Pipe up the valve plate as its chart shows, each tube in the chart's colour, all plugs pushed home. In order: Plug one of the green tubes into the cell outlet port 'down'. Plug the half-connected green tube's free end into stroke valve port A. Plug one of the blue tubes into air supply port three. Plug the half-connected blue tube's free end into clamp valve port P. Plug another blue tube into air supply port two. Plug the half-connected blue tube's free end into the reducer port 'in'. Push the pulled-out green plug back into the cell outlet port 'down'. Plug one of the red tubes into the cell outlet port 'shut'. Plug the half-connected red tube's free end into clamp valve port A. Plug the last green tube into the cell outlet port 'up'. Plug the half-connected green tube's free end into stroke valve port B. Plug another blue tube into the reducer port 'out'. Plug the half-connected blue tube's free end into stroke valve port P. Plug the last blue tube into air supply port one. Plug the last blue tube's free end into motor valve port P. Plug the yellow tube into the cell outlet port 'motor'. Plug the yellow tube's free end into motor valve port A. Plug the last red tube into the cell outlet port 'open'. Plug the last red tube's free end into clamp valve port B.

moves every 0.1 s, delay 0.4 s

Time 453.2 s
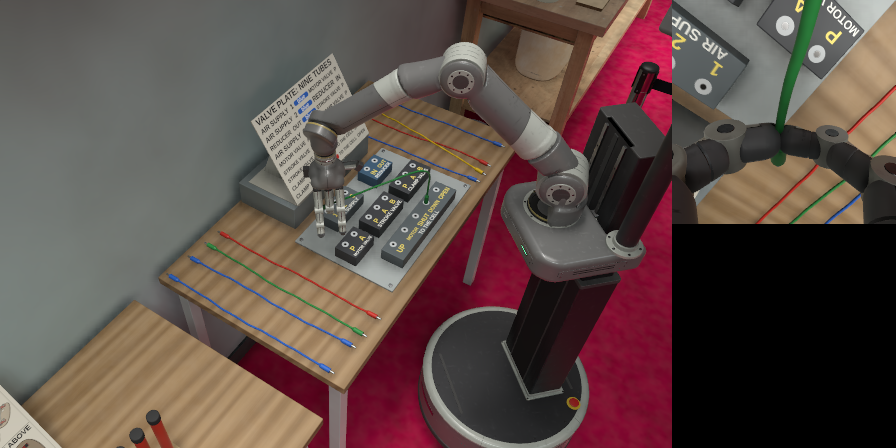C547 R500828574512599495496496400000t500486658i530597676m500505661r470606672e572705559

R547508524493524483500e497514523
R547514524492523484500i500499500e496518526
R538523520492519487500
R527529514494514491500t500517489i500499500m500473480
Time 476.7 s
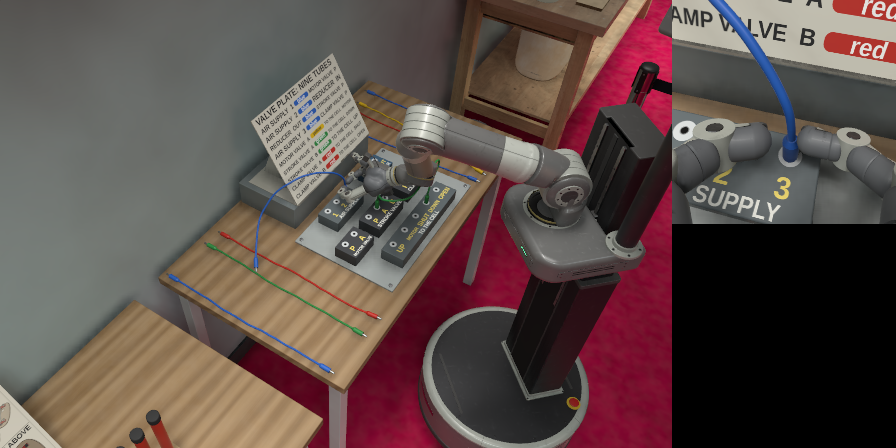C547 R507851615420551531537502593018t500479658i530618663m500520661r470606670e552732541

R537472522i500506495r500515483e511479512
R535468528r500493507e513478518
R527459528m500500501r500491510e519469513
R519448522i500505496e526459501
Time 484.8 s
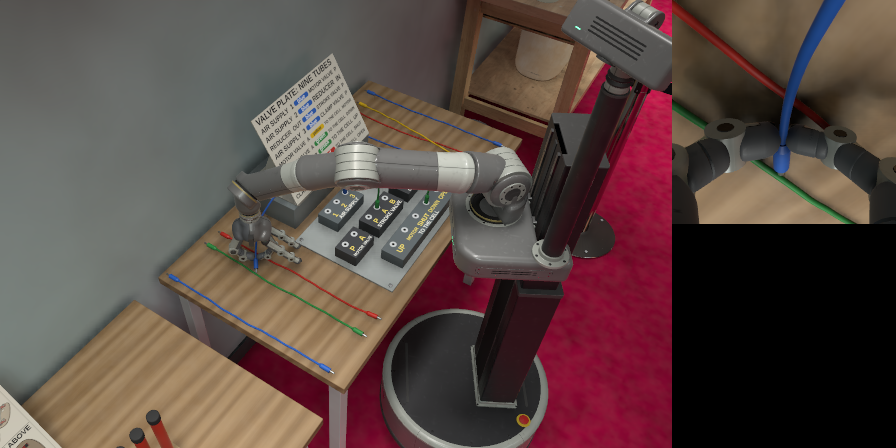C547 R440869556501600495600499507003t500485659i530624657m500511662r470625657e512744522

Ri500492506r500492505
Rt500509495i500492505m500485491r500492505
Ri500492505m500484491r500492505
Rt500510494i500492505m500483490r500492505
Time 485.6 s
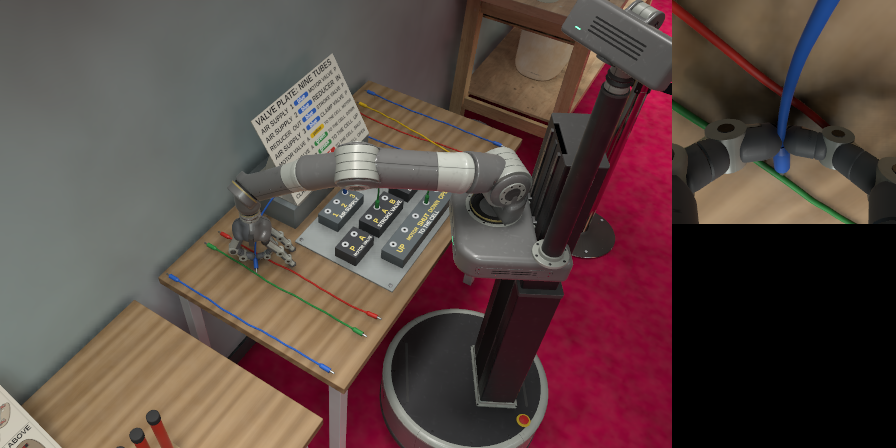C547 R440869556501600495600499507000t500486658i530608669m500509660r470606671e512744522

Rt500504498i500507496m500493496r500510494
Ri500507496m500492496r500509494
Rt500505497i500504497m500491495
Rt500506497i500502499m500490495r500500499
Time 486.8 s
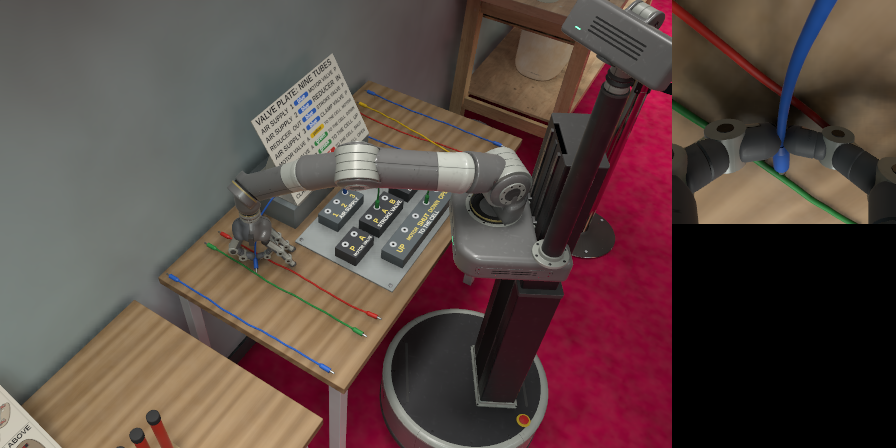C547 R440868556501600495600499507000t500486658i530607671m500509661r470607670e512742521

R500449500i500506496m500484490
R500463500t500510494i500507495r500501500
R500475500i500507495r500502499
R500488500t500507496i500506495m500488493r500504498
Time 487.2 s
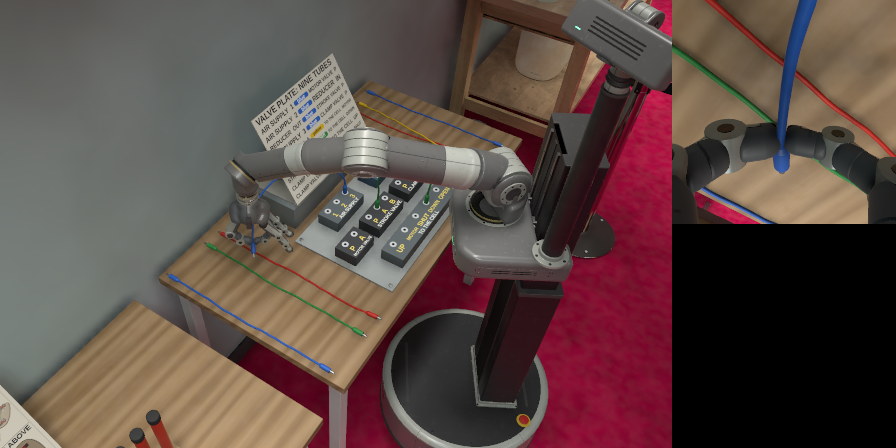C547 R440844556500600495600500507000t500486658i530606671m500509661r470603672e518727520

Ri500507495m500489494r500505497
Rm500488493r500505497
Rt500508496m500487493
Rm500486492
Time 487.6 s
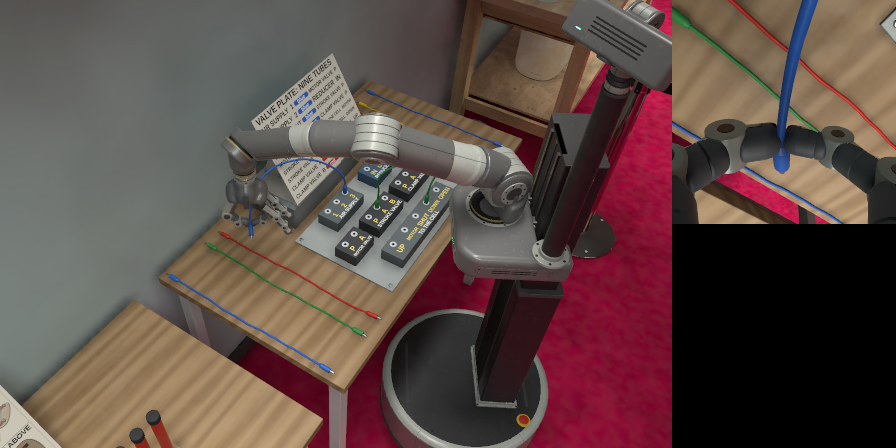C547 R440830556500600496600500507000t500486658i530609670m500509660r470604672e522722520

Rt500509495 B499500500
Rm500485491 B492500500
B481500500
Rt500510494m500484490r500499500 B468500494
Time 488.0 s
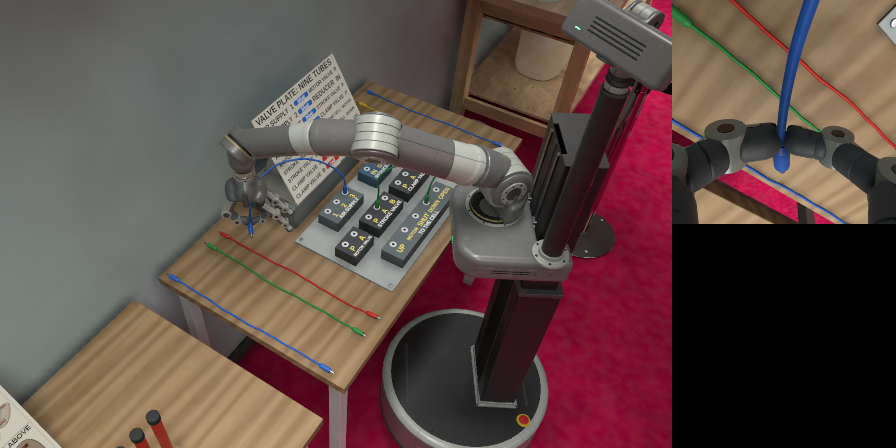C547 R440829556501600495600499507000t500486658i530615665m500509661r470609669e521722520

Rt500508495m500486492 B457501489
Rt500507497m500489494r500501500 B449502489
Rt500507496m500488493r500502499 B443502491
Ri500501499r500502499 B439502493
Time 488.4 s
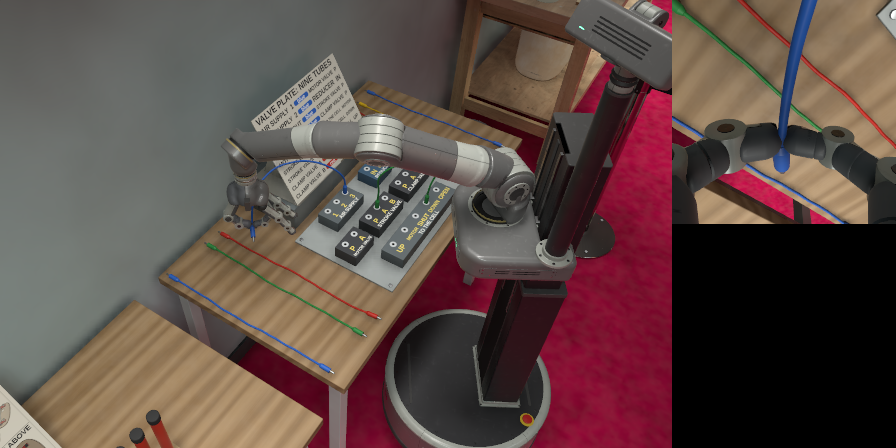C547 R445830552501600495600499509000t500486658i530616665m500509661r470609669e530722518

B437502495
Rt500508496m500487493 B439502496
Rt500508495m500486492 B444502497
Rt500509495m500486491r500499500 B451502499
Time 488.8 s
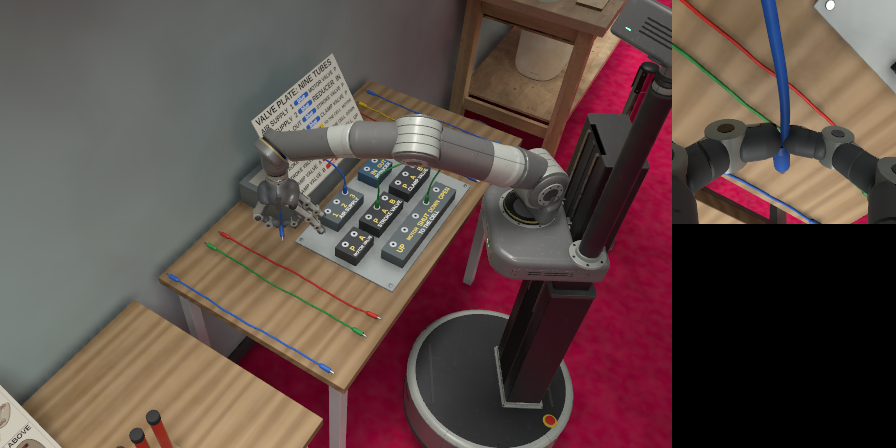C547 R469830553501600495600499508000t500486658i530616665m500509661r470610668e554722518

Ri500502498m500485491r500499501 B461502500
Rm500484490r500499501 B472502502
Rm500486491r500499501 B484502503
Rt500506497m500489494r500499500
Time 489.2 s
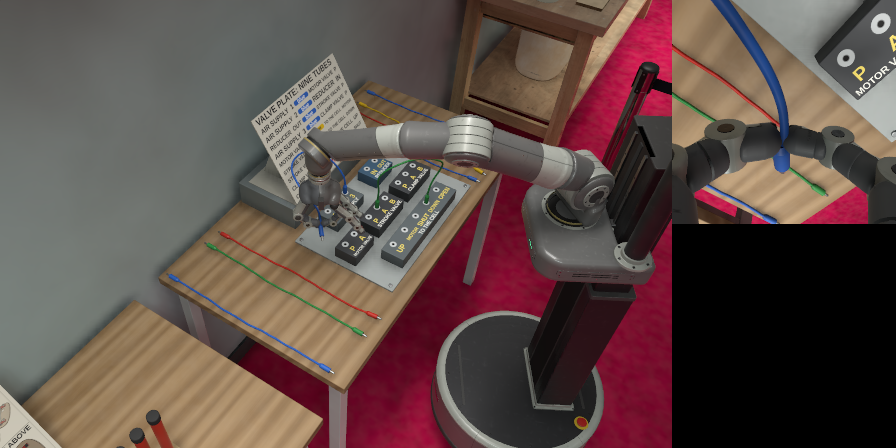C547 R495829553501600495600500507000t500486658i530613666m500509661r470610668e579722517

Rt500505497i500506495m500491495r500501499
Rt500504498i500508494m500494497r500504497
Rm500493496r500505497
Rm500492496
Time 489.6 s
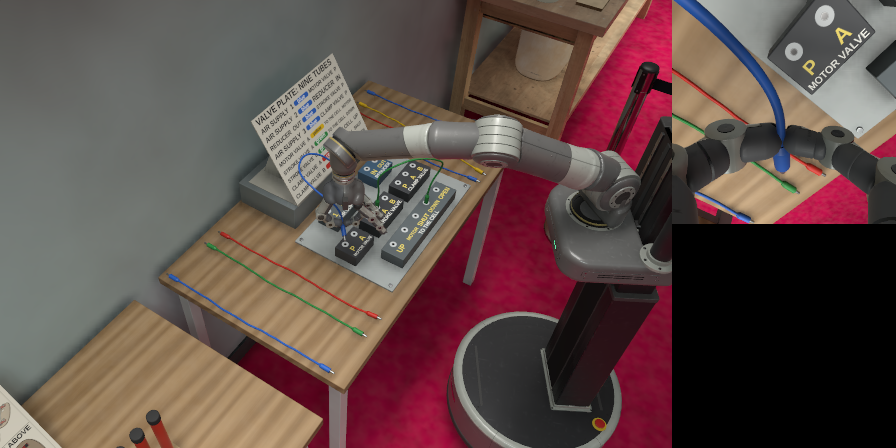C547 R506829553501600495600500507000t500486658i530610669m500509661r470609669e587722516

Rt500505497i500505496m500491495
Rt500506497m500490495
Rm500489494
Rt500507496i500502498r500499501
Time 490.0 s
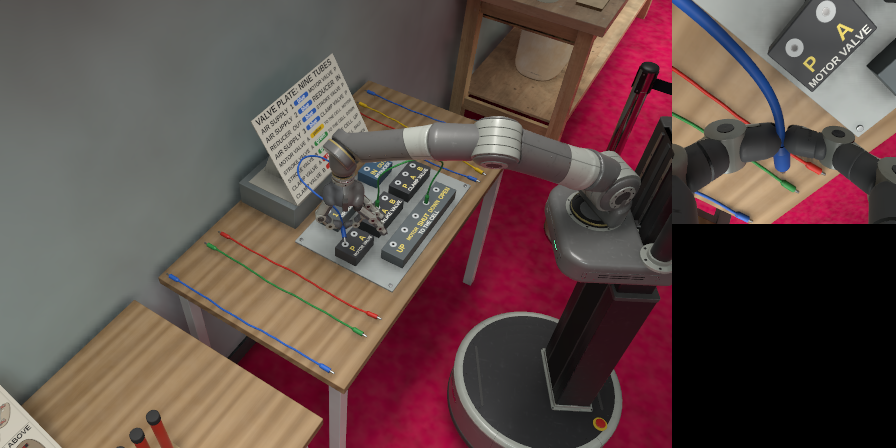C547 R505829552501600495600499507001t500486658i530615666m500510661r470613666e587722516

Rm500488493r500498501
R500493501501500500500t500508496i500501499m500487493 B500500500
R501478503503499500500m500487492r500498501
R502462505506497501500t500509495m500486492r500499501
R504449507508496501500i500503498m500485491r500498501
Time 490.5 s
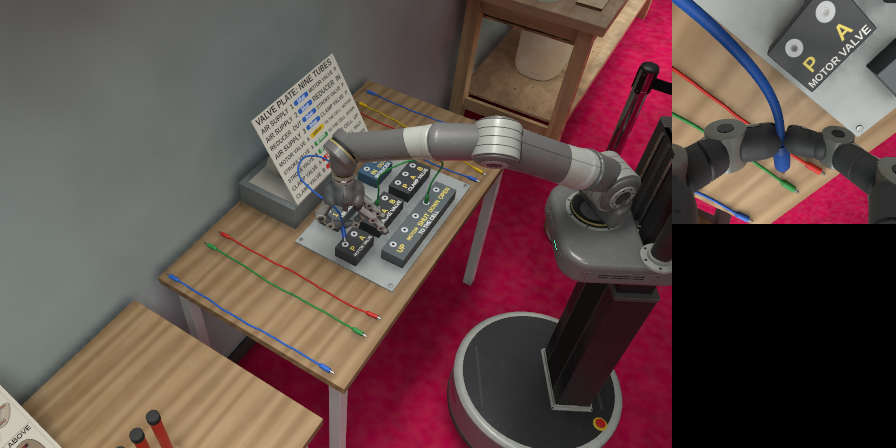C547 R505830552501600495600499507000t500486658i530615665m500509661r470614666e587722516

R505443510510496501500r500498502
R506442517512495501500t500507496m500487493r500498501
R508446525512495501500t500505497m500491495r500501500
R511454536513495502500t500503498i500502498m500494497r500503498
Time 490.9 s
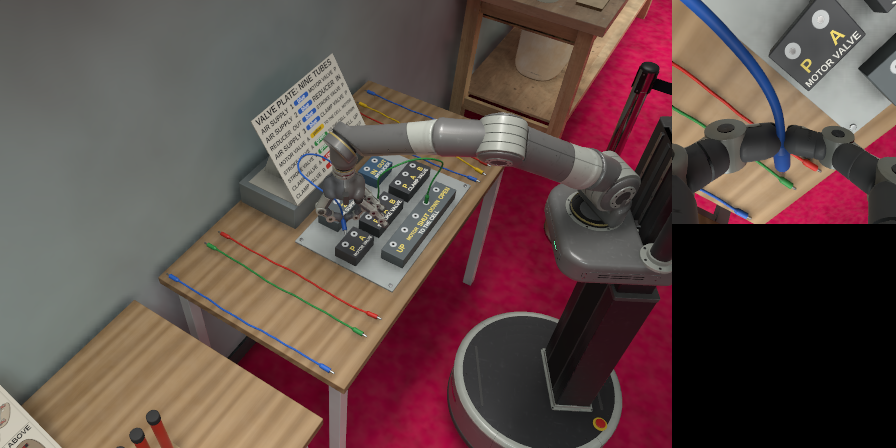C547 R506818554500600502599500510000t500486658i530613666m500509661r470611667e592715513

R515466546513495502500t500504498i500503498r500505497
R518479553514494502500m500493496r500504497
R519489556514494503500t500505497i500499500m500492495
R520496557514495503500t500504498i500499500m500493497r500502498
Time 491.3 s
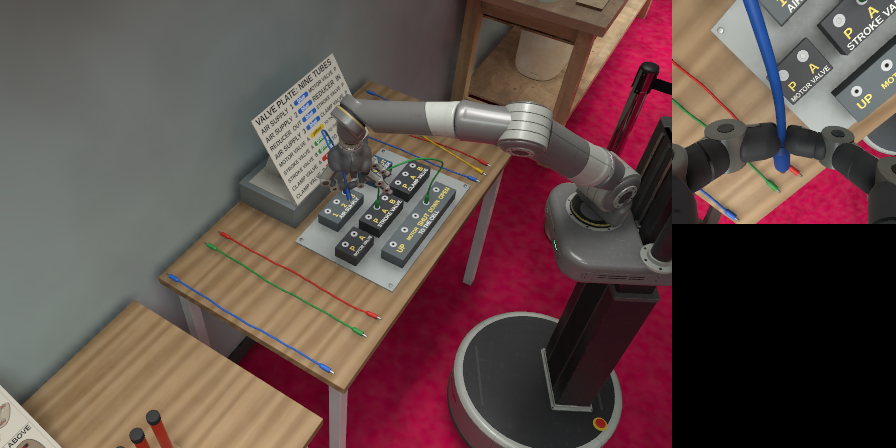C547 R509793563496598519598500517000t500486658i530616664m500509661r470610668e601705511

R523500557514495504500
R526501556514494504500i500501500
R529500554513494505500r500501499
R533501552513495505500r500501499
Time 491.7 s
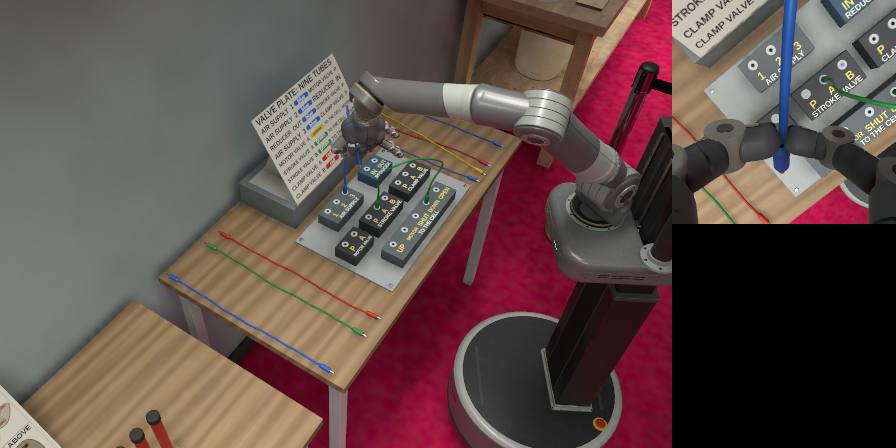C547 R517785587490592537596500526001t500485658i530617663m500510661r470615665e607699512

R536505550513495505500i500501499
R538510547512495505500i500502498
R536522540511496505500
R529540531510496505500r500501500
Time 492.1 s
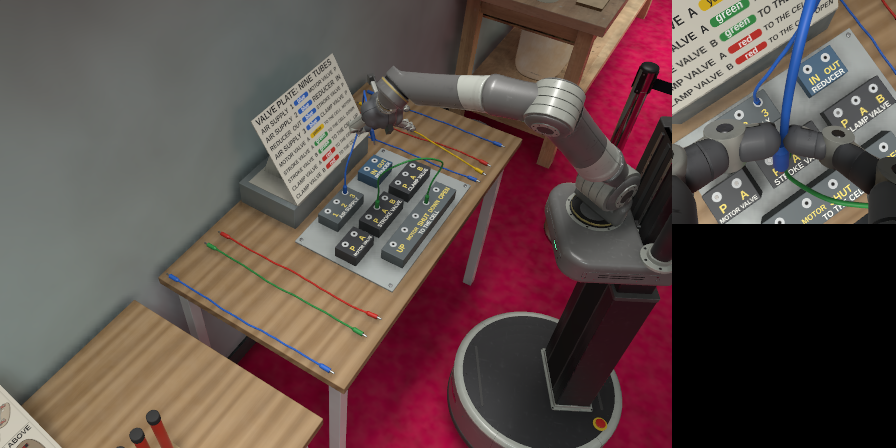C547 R529785612480582553594500535001t500485658i530618663m500510661r470616664e613694514

R519553520508496504500
R511560511505498502500
R505563505
R502563501501500501500m500493496r500501499e460537509
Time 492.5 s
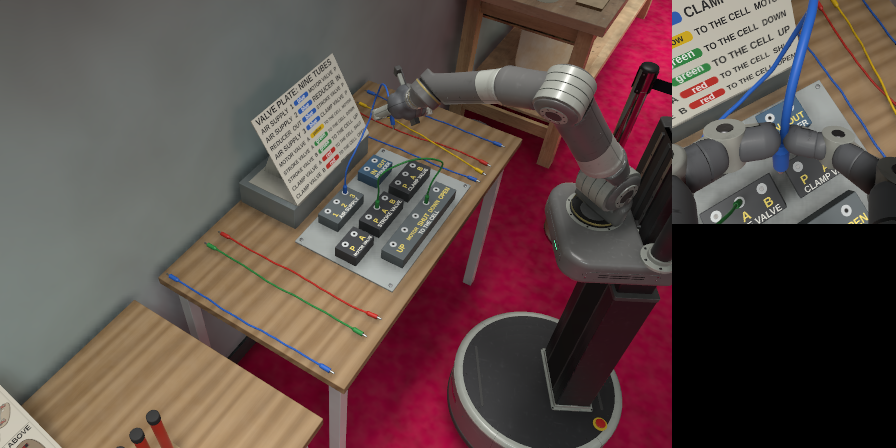C547 R544792631470571564591500542001t500485658i530616664m500510661r470616663e613692520

R501560499r500502498
R501554499
R501544500r500499500
R501532500r500498501
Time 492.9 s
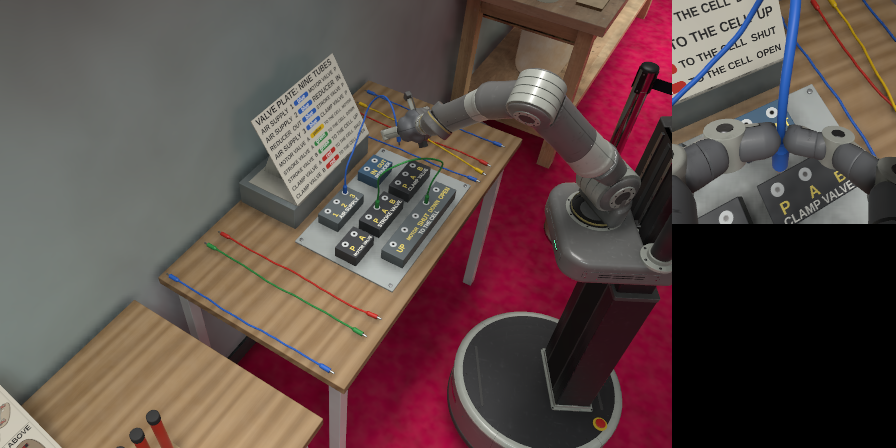C547 R548818636467566568590500544001t500485658i530616665m500510661r470617663e598705526

R500519499
R501509499
R501502500
hold
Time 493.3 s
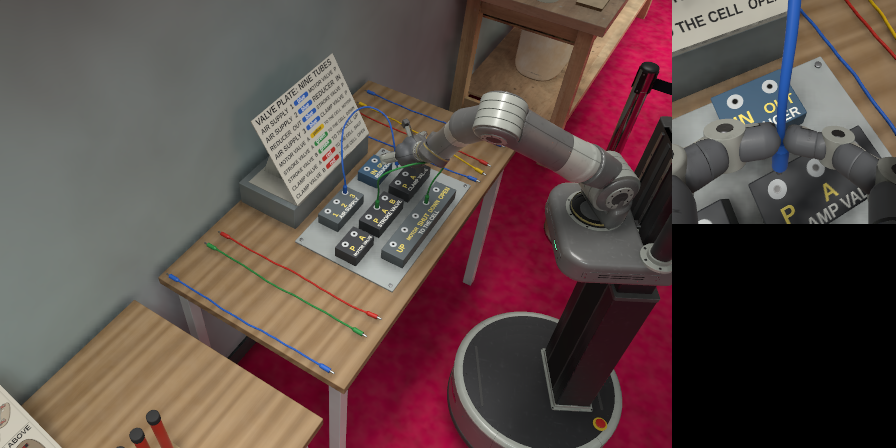C547 R548839636466565568590500544001t500485658i530616665m500510661r470618662e587718529

hold
Rt500505497m500492495r500499501
Ri500504497
Rt500506497i500503497m500491495r500498502
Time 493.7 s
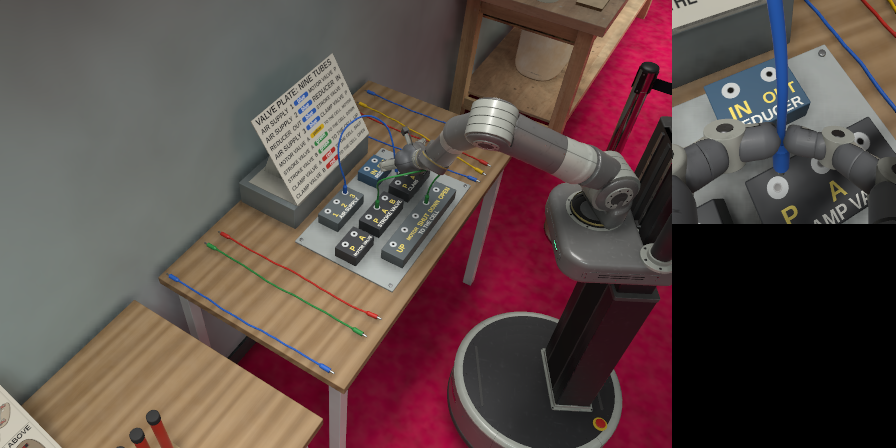C547 R548843636466565568590500545001t500485658i530616665m500509661r470617663e586720529

R500501499m500490494r500498502
R500507496t500507496i500501499m500489494r500497502
R501513494t500506497m500490495
R501515494t500504498m500494497r500499500
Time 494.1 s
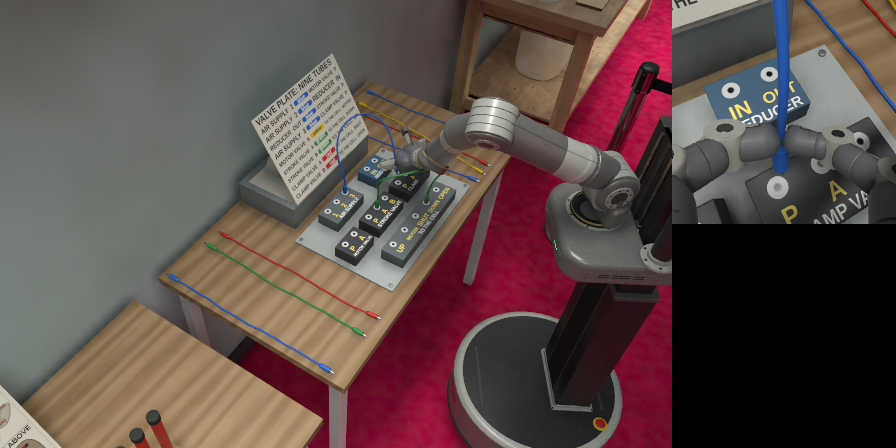C547 R548843636466565568590500545001t500485658i530617664m500509661r470616664e586720530

R502514496i500505496r500502499
R502511498r500503498e494512495
R502509498m500492496e495510495
R502506496t500505497m500492495e498505497
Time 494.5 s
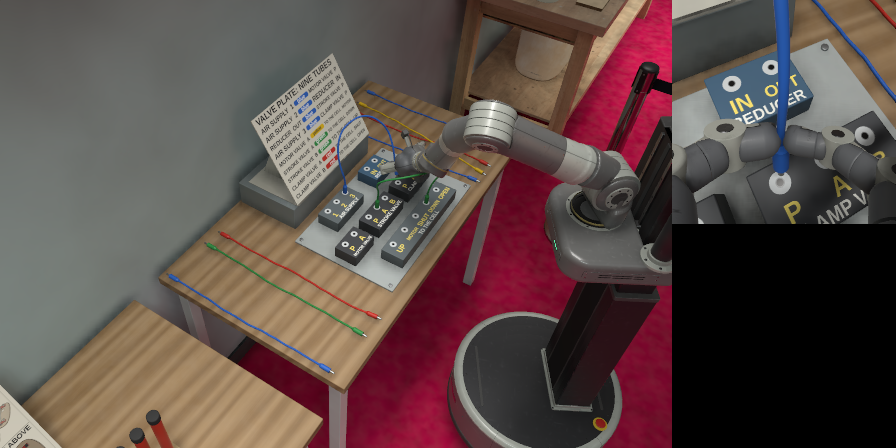C547 R549846634466566568590500545001t500485658i530614666m500509661r470613666e584723528

R504506494t500506497m500491495r500499501e500502496
R504506494i500502498m500490495e500502495
R504506494500500499500t500507497m500489495r500498502e499503495
R504506495
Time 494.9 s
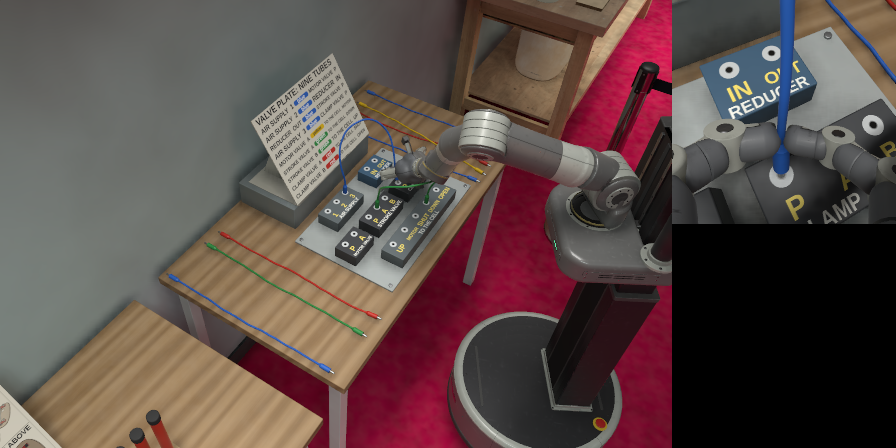C547 R549850633466565568590501545001t500485658i530616664m500510661r470615664e583726527

R504507495t500505498i500503498m500492496
R503508496t500504498i500504496m500494497r500501499
R502507497i500505496m500493497r500503498
hold
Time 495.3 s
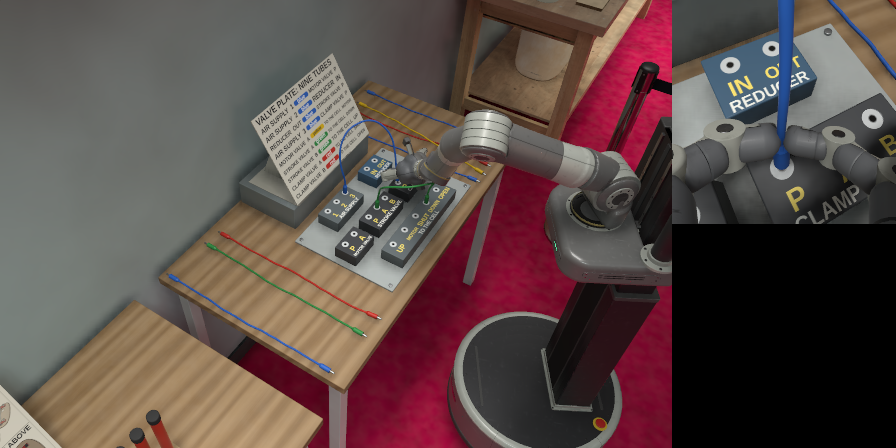C547 R550850631466565568589501545001t500485658i530615665m500510660r470615665e583726526

Rt500505498i500498502m500491496r500501499
Rt500506498i500498502m500490496r500502498
Ri500499500m500490495
Rt500507497i500501499m500489495r500499501
